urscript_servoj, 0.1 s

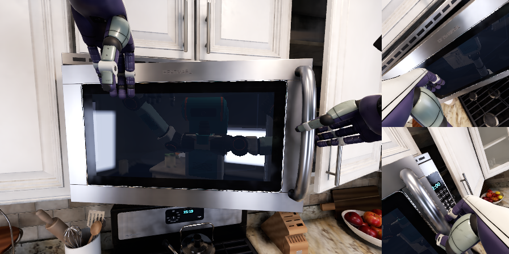R joints 21 93 27 137 68 -82 132, 406 -330 1633, 81 43 -40, 47 -88 0, 15, tips 16 32 121, 21 61 122, 4 62 122, -12 63 119, -27 60 108. L joints 143 28 -84 91 104 -103 65, 395 49 1706, 0 0 -100, -100 0 0, 93, tips 15 10 122, 21 -103 119, 4 -105 123, -13 -106 119, -28 -101 98. Torso joints 689. Camera 117 -18 1665, 98 -18 -9, -18 -98 0
servoj([0.3730, 1.6307, 0.4785, 2.3873, 1.1902, -1.4280, 2.2967]) # right
rq_move(214) # right
set_thumb([0.016, 0.032, 0.121]) # right
set_index([0.021, 0.061, 0.122]) # right
set_middle([0.004, 0.062, 0.122]) # right
set_ring([-0.012, 0.063, 0.119]) # right
set_little([-0.027, 0.060, 0.108]) # right
servoj([2.4877, 0.4896, -1.4626, 1.5800, 1.8162, -1.7984, 1.1316]) # left
rq_move(0) # left
set_thumb([0.015, 0.010, 0.122]) # left
set_index([0.021, -0.103, 0.119]) # left
set_middle([0.004, -0.105, 0.123]) # left
set_ring([-0.013, -0.106, 0.119]) # left
set_little([-0.028, -0.101, 0.098]) # left
set_torso([0.689])

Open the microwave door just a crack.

servoj([0.3738, 1.6377, 0.4795, 2.3899, 1.1958, -1.4259, 2.2971]) # right
rq_move(249) # right
set_thumb([0.016, 0.031, 0.121]) # right
set_index([0.020, 0.061, 0.122]) # right
set_middle([0.004, 0.063, 0.122]) # right
set_ring([-0.012, 0.064, 0.119]) # right
set_little([-0.027, 0.061, 0.108]) # right
servoj([2.4874, 0.4918, -1.4626, 1.5809, 1.8161, -1.7983, 1.1308]) # left
